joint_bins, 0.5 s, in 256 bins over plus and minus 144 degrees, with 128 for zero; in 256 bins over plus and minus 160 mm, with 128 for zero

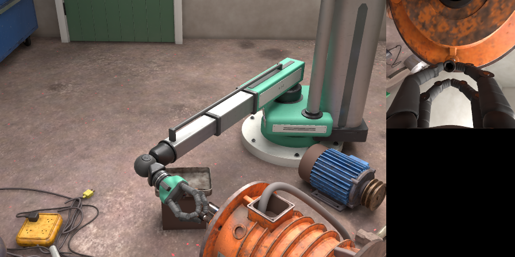R joints -54 213 212 79 -83 -136, 400 900 298, -72 67 -18, -59 -45 66, 16, tips 19 -18 146, 18 14 145, -18 5 143, -18 -5 143. Torso joints 13. Camera 349 1907 1184, 6 -86 -51, -100 -6 -1

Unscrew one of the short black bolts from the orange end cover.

128 125 125 129 128 107 37 129 107 137 128 156 141 128 149 140 128 106 141 128
